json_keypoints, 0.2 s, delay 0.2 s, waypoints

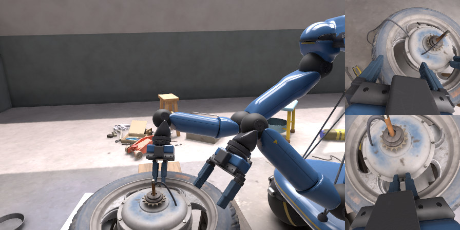R 716 -40 347, 11 55 -83, 98 -21 0, 18. L 581 124 404, 63 29 -72, 42 -91 0, 94. Camera 721 665 785, -8 -96 -28, -100 9 -3
{"right": {"points": [702.5, -106.3, 446.3, 697.7, -36.1, 347.3, 734.5, -43.8, 347.2]}, "left": {"points": [504.8, 89.5, 489.8, 604.4, 72.2, 403.7, 557.0, 175.8, 403.4]}}

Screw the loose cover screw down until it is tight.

{"right": {"points": [694.1, -112.8, 463.7, 706.8, -56.8, 357.9, 723.5, -67.7, 356.1]}, "left": {"points": [505.5, 89.0, 490.4, 604.4, 71.9, 403.3, 557.0, 175.6, 403.8]}}
